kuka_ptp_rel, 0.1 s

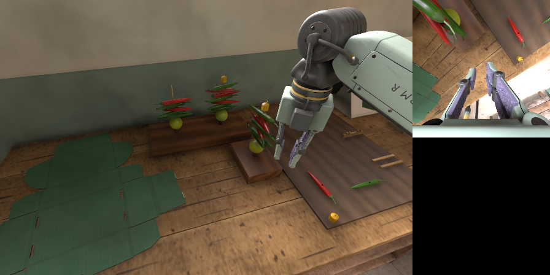R joints 80 108 -63 114 -61 106 57, 587 -120 1033, -1 1 -100, -27 -96 -1, 21. Torso joints 618. Base. Camera 240 12 1357, 75 11 -65, 15 -99 0

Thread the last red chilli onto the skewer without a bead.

PTP_REL {A1 1.04, A2 -0.13, A3 -1.05, A4 -0.54, A5 -0.77, A6 -0.55, A7 -6.42}
